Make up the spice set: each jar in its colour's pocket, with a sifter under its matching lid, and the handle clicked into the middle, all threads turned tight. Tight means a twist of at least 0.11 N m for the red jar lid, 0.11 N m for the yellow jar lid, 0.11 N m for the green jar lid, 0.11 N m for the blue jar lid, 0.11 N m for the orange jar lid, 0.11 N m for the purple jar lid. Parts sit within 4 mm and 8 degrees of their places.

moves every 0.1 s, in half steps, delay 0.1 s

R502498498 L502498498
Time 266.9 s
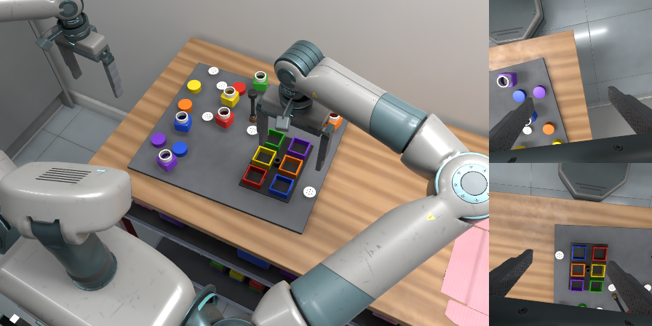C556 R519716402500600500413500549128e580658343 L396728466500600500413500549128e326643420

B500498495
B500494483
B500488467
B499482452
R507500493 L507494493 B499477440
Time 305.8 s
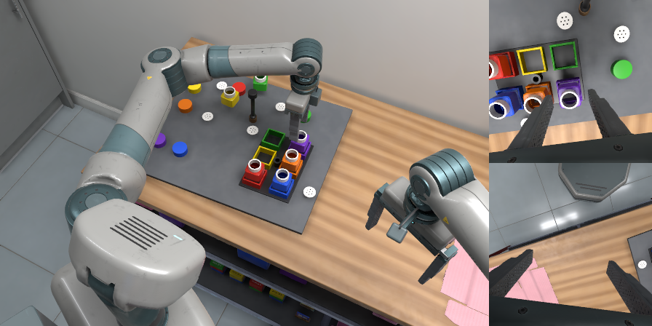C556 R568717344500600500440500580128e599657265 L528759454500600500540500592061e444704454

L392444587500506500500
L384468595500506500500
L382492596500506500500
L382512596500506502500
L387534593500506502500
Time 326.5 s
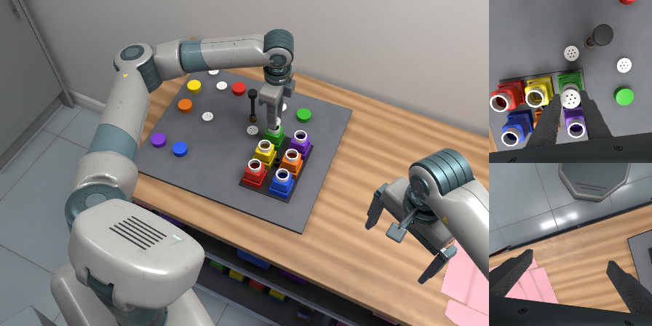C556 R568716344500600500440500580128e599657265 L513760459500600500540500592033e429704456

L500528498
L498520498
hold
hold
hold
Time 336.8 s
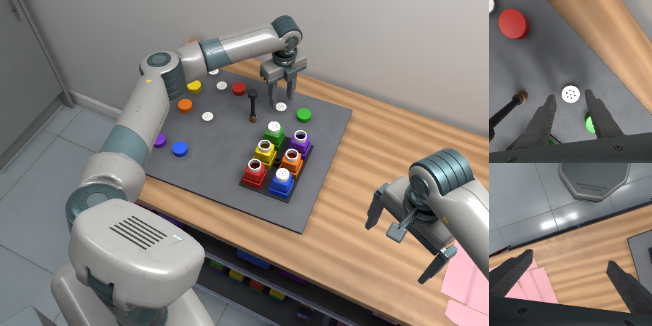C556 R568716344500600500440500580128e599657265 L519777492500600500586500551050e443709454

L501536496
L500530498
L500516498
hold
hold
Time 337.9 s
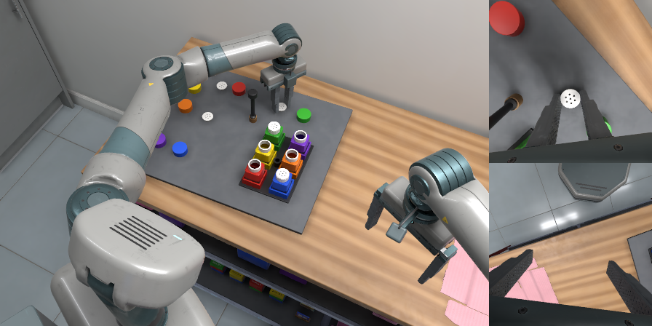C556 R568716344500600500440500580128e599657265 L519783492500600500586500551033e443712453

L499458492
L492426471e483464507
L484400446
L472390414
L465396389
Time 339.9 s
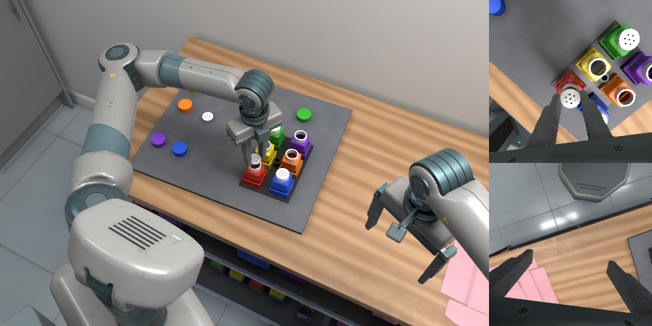C556 R568716344500600500440500580128e599657265 L499759427500600500586500551033e420703455

L500508498
L500518498
L500528498
L500528498
L500520498
hold
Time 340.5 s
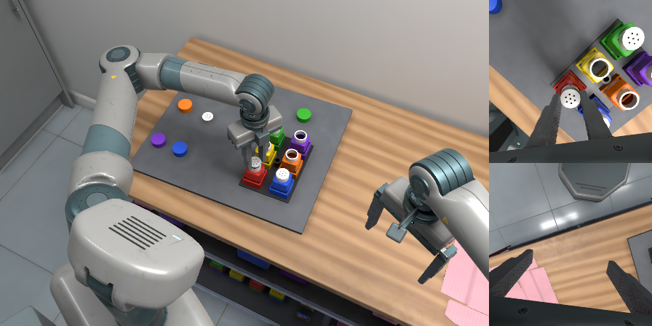C556 R568716344500600500440500580128e599657265 L499763427500600500586500551033e420705455

hold
hold
L500498498500500500513
hold
hold
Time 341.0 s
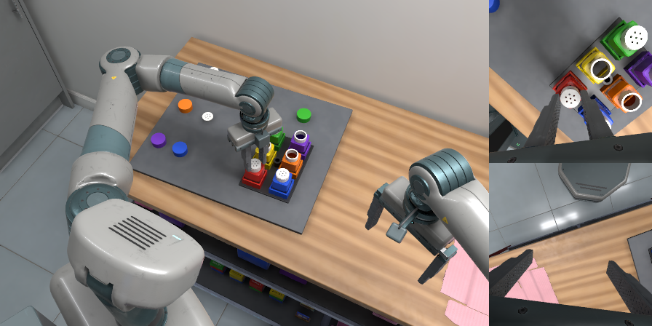C556 R568716344500600500440500580128e599657265 L499765427500600500586500551046e419706455

hold
L500494498
L498484500
L495474505502500500504
L480472526
L463478552
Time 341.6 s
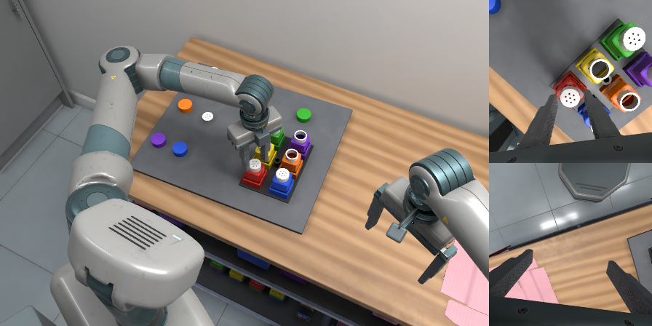C556 R568716344500600500440500580128e599657265 L499762428500600500586500551050e418705455

L443492584500500500500
L427508607
L419522619
L417532621
L417536621
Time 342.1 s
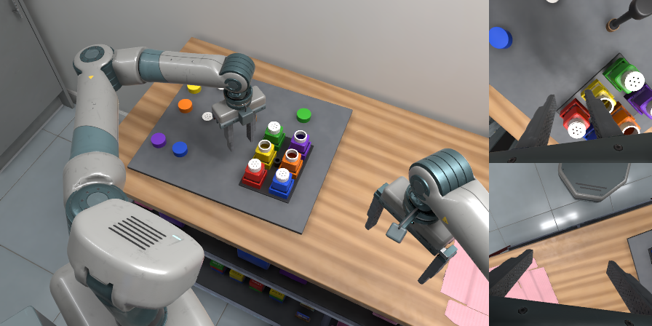C556 R567716344500600500440500580128e599657265 L486763448500600500586500551050e399702452

L419540619
L420540617
L425540610
L434538594
L447532577
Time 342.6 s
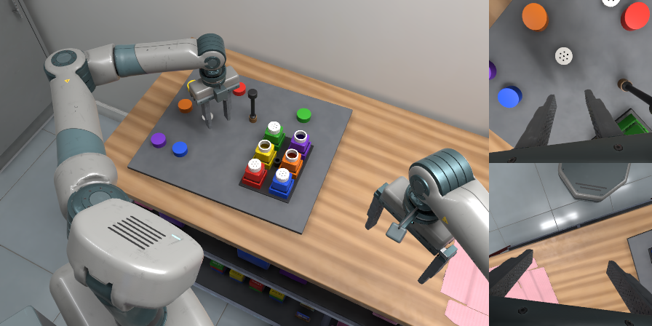C556 R567716344500600500440500580128e599657265 L469772473500600499586500551050e387702448

L463522554e491494498
L476512535
L487504519
hold
hold
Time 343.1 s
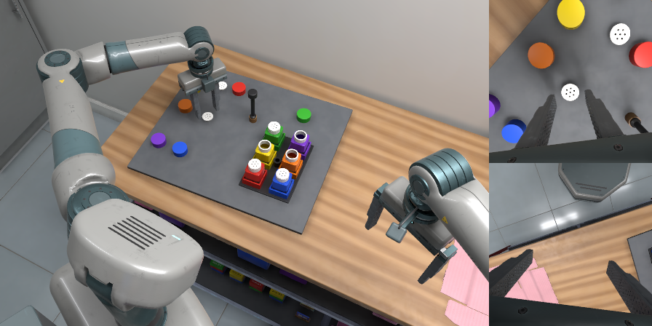C556 R568716344500600500440500580128e599657265 L463776483500600500586500551050e385701448

hold
hold
L501514496
L503530495
L501536496
L502530498
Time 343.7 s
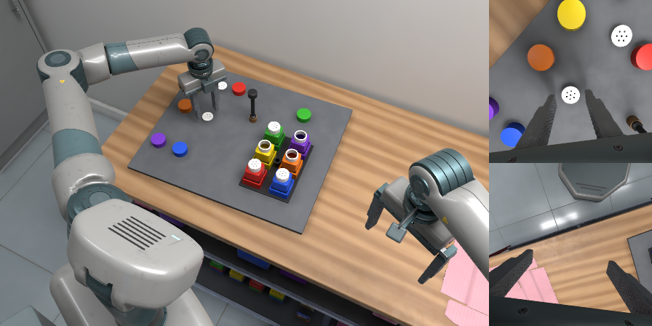C556 R567716344500600500440500580128e599657265 L463779483500600500586500551050e385701448

L500516498
hold
hold
L499498496500500500479
hold
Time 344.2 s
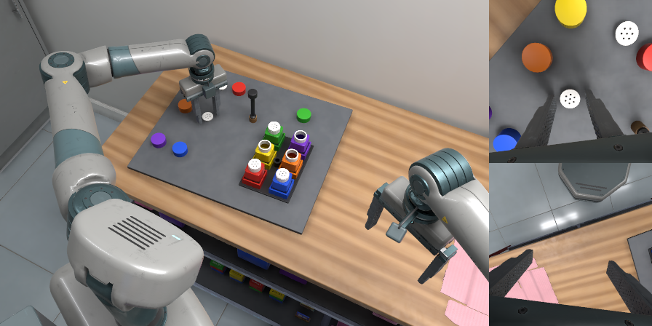C556 R567716344500600500440500580128e599657265 L463783483500600500586500551050e386702448

hold
hold
L500494498
L502478498
L507454493
L530426474
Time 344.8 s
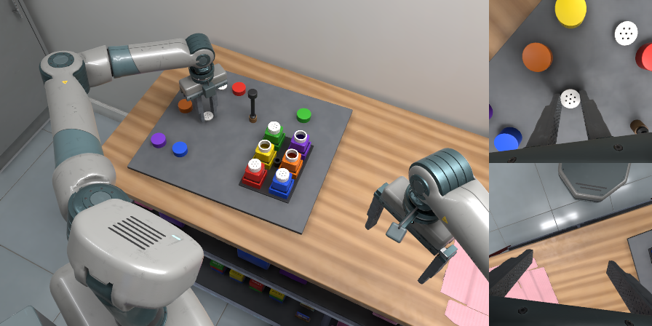C556 R568716344500600500440500580128e599657265 L463780483500600500586500551032e386702448

L558406452
L589404430
L608414414
L622432404
L629446398e615504529
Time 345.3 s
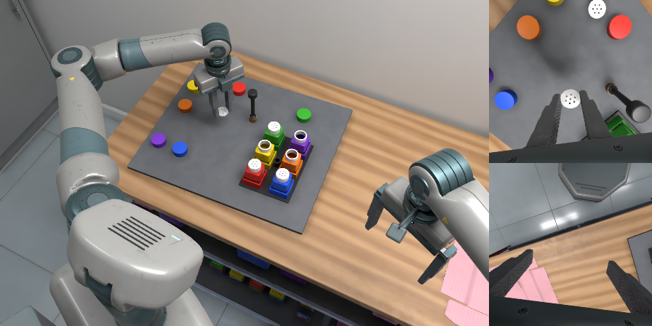C556 R568716344500600500440500580128e599657265 L478764471500600501586500551032e393701451

L633460394e631502526
L635470393
L634482391
L631492396
L617504407
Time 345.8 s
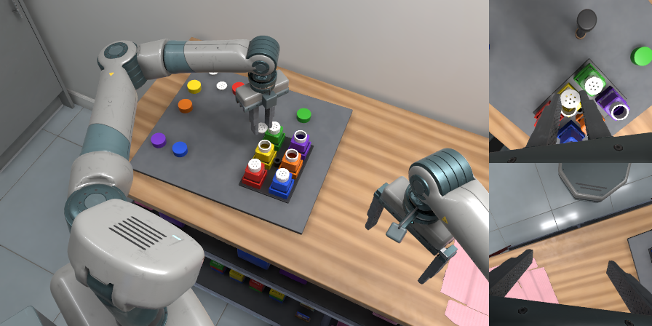C556 R568717344500600500440500580128e599657265 L507757449500600500586500551032e420702456

L597510421
L570510442
L546508461
L523506479
L508502490
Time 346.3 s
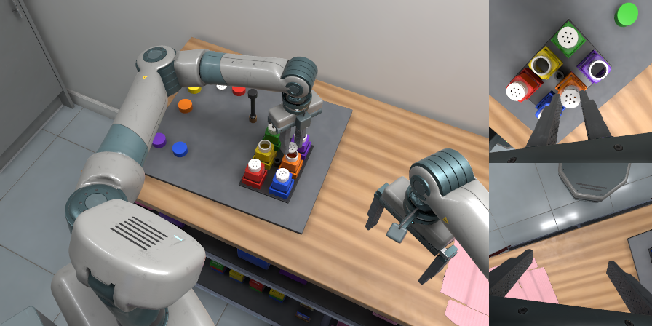C556 R568716344500600500440500580128e599657265 L524759436500600500586500551032e442705454

hold
hold
L498508498
L498518498
L498526498
L500526498
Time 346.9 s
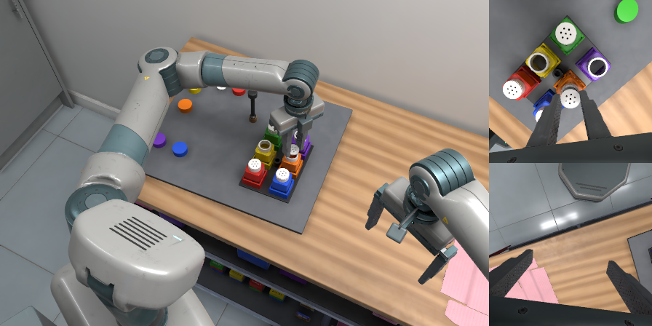C556 R568716344500600500440500580128e599657265 L525761435500600500586500551032e442707454

L500518498
hold
hold
hold
L498498498500500500514
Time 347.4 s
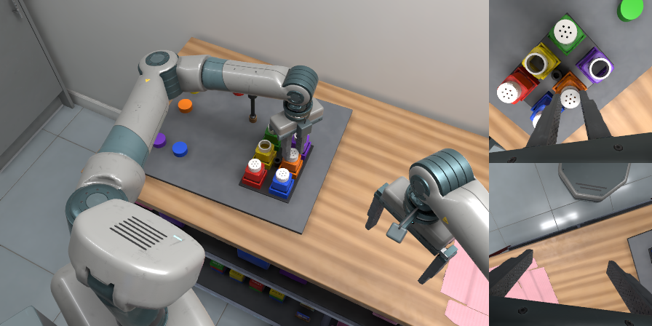C556 R568716344500600500440500580128e599657265 L525765435500600500586500551032e442708454

hold
hold
L500498498
L500494498
L498480500
L493458507500500500504
